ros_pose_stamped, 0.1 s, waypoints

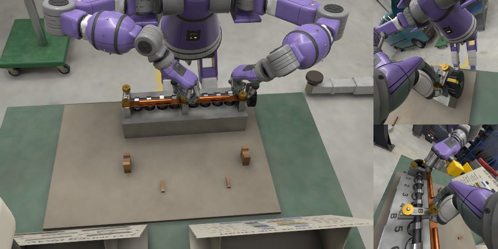R 425 -63 160, 0 0 -100, 44 90 0, 24, tips 14 27 124, 24 67 126, 6 66 125, -10 40 61. L 419 125 160, 0 -1 -100, 69 73 -1, 17, tips 17 -30 124, 23 -61 125, 6 -64 125, -10 -40 60. Base. Camera 1261 -134 1001, -65 6 -76, 8 100 1
right_pose: {position: {x: 0.4248, y: -0.0633, z: 0.1596}, orientation: {x: 0.228, y: 0.974, z: -0.002, w: 0.001}}
right_gripper: {position: 0.0240}
right_thumb: {thumb_x: 0.0144, thumb_y: 0.0274, thumb_z: 0.1243}
right_index: {index_x: 0.0239, index_y: 0.0671, index_z: 0.1255}
right_middle: {middle_x: 0.0059, middle_y: 0.0655, middle_z: 0.1246}
right_ring: {ring_x: -0.0103, ring_y: 0.0400, ring_z: 0.0612}
left_pose: {position: {x: 0.4194, y: 0.1247, z: 0.1600}, orientation: {x: -0.369, y: -0.929, z: 0.004, w: 0.001}}
left_gripper: {position: 0.0173}
left_thumb: {thumb_x: 0.0168, thumb_y: -0.0298, thumb_z: 0.1242}
left_index: {index_x: 0.0232, index_y: -0.0608, index_z: 0.1246}
left_middle: {middle_x: 0.0065, middle_y: -0.0636, middle_z: 0.1253}
left_ring: {ring_x: -0.0099, ring_y: -0.0401, ring_z: 0.0604}
base: {forward: 0.0000, left: 0.0000, turn_left: 0.000}

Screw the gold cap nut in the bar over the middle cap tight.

right_pose: {position: {x: 0.4258, y: -0.0650, z: 0.1605}, orientation: {x: 0.012, y: 1.000, z: -0.001, w: 0.002}}
right_gripper: {position: 0.0255}
right_thumb: {thumb_x: 0.0149, thumb_y: 0.0273, thumb_z: 0.1234}
right_index: {index_x: 0.0239, index_y: 0.0686, index_z: 0.1254}
right_middle: {middle_x: 0.0059, middle_y: 0.0675, middle_z: 0.1246}
right_ring: {ring_x: -0.0103, ring_y: 0.0401, ring_z: 0.0615}
left_pose: {position: {x: 0.4192, y: 0.1227, z: 0.1600}, orientation: {x: -0.565, y: -0.825, z: 0.000, w: 0.003}}
left_gripper: {position: 0.0037}
left_thumb: {thumb_x: 0.0148, thumb_y: -0.0412, thumb_z: 0.1212}
left_index: {index_x: 0.0228, index_y: -0.0583, index_z: 0.1239}
left_middle: {middle_x: 0.0064, middle_y: -0.0584, middle_z: 0.1234}
left_ring: {ring_x: -0.0099, ring_y: -0.0411, ring_z: 0.0581}
base: {forward: -0.0001, left: 0.0000, turn_left: 0.000}
